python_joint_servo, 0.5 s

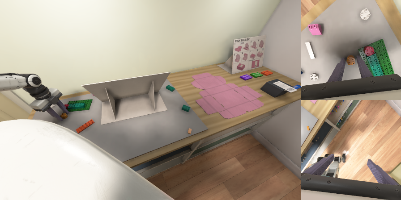R joints 116 79 -87 120 -71 111 -126, 331 -360 307, 0 0 -100, -17 -99 0, 128. L joints 70 104 -103 78 103 -60 -99, 207 699 27, 0 0 -100, 93 37 0, 43. Torso joints 393. Base. Head 30 46. Camera 140 40 563, 60 35 -72, 50 -87 0
right.servo_j([2.016, 1.381, -1.526, 2.096, -1.240, 1.940, -2.196])
right.gripper.move(0.128)
left.servo_j([1.218, 1.822, -1.795, 1.353, 1.799, -1.042, -1.734])
left.gripper.move(0.043)
torso.move(0.393)
base.move(0.000, 0.000, 0.000)
head.move(0.522, 0.801)

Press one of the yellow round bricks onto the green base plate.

left.servo_j([1.219, 1.832, -1.777, 1.362, 1.791, -1.059, -1.731])
left.gripper.move(0.020)
head.move(0.520, 0.801)
